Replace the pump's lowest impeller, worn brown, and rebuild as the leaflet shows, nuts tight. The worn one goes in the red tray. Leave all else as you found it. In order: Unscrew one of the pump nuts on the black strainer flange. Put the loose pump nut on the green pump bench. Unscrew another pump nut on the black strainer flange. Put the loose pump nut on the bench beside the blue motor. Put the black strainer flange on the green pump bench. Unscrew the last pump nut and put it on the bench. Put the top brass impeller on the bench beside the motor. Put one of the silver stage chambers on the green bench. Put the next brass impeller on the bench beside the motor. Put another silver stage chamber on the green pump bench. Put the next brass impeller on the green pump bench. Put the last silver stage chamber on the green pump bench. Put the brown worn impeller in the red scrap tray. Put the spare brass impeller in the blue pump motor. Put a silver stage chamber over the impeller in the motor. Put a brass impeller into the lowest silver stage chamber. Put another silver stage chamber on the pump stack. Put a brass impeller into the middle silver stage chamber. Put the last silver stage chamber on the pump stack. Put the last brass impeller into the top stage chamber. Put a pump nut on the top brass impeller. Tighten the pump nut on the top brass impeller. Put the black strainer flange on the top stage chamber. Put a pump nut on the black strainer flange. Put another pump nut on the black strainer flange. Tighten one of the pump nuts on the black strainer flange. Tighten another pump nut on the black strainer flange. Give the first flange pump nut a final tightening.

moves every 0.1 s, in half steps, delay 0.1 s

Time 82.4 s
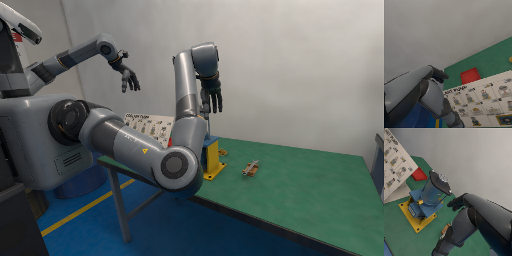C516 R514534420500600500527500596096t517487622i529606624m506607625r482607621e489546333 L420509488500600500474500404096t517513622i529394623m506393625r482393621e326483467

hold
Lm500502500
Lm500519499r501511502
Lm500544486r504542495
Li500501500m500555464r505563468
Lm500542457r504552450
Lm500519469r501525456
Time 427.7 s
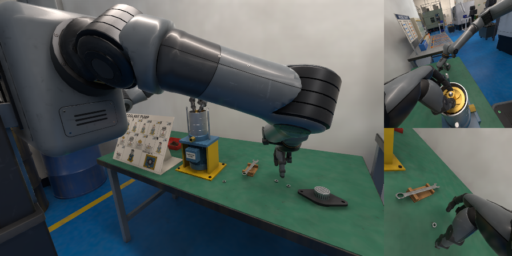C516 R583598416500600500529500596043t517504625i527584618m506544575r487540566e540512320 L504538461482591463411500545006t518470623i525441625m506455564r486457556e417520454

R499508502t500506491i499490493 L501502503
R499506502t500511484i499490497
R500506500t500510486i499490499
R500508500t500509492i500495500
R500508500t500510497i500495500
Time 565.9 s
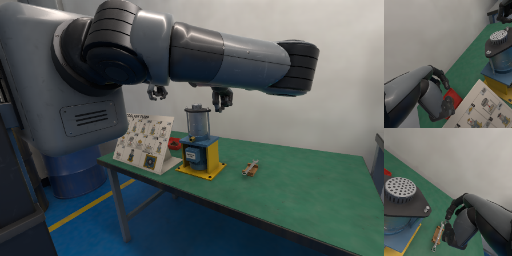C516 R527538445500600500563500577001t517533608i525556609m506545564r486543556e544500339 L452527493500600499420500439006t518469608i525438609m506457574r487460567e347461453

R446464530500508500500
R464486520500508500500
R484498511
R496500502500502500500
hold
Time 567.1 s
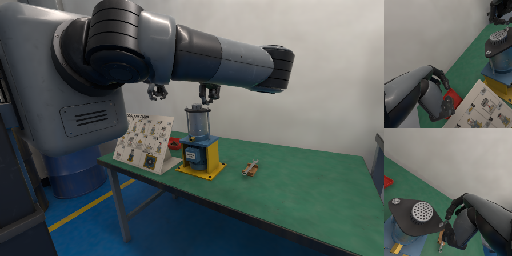C516 R517532451500600500568500573001t517533608i525556609m506545564r486543556e540500352 L452527493500600499420500440006t518469608i525438609m506457574r487460567e347461453

hold
Le493518503
hold
L497502501e493520503
Le493522503
Le493524503
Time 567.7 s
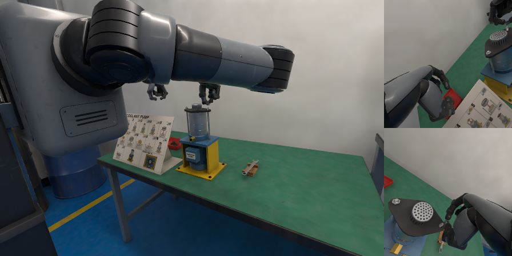C516 R517532452500600500568500573001t517533608i525556609m506545564r486543556e540500353 L452527493500600499420500440006t518469608i525438609m506457574r487460567e346464454

L500498500e493524503
L500500500502500501500e495524504
Le495524504
Le497530505
Le495530504
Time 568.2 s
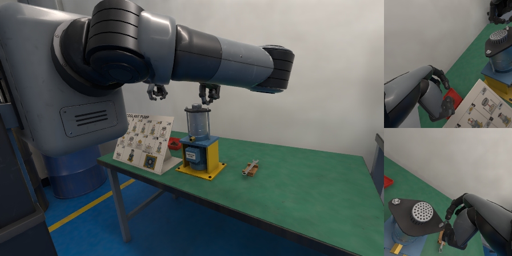C516 R517532451500600500568500573001t517533608i525556609m506545564r486543556e540500353 L452527493500600500420500439006t518469608i525438609m506457574r487460567e345471455

Le500530504
Le497542505
L501500498e497548505
Le501552506
L500500500500502500500e506560506
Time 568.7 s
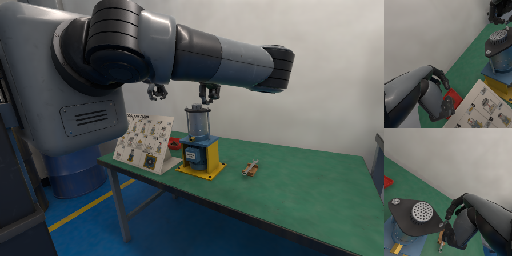C516 R517532451500600500568500573001t517533608i525556609m506545564r486543556e540500352 L452527493500600500420500439006t518469608i525438609m506457574r487460567e344481456

L500500500e511570505
Le517580503
Le512562500
hold
hold
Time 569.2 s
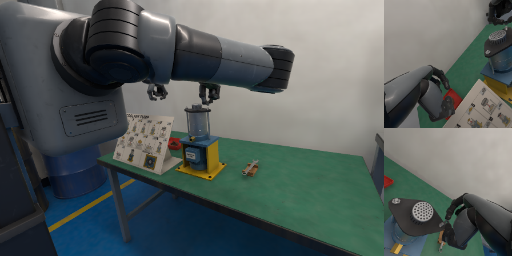C516 R517532451500600500568500573001t517533608i525556609m506545564r486543556e540500352 L452527493501600500420500440006t518469608i525438609m506457574r487460567e346499456

hold
Rt501509496
R499504502t501510495i499491495
R497508501
R496510502t502510495
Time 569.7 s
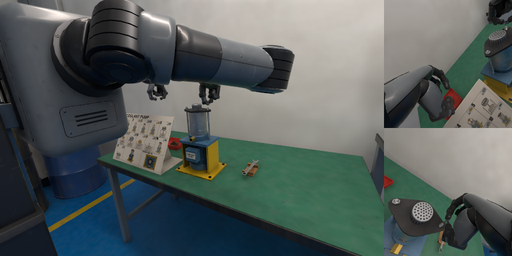C516 R517532452500600500568500573001t517533608i525556609m506545564r486543556e540500353 L452527493500600500420500440006t518469608i525438609m506457574r487460567e346499457

R496510502
R497510501
R499508502
R500506500
R500506500
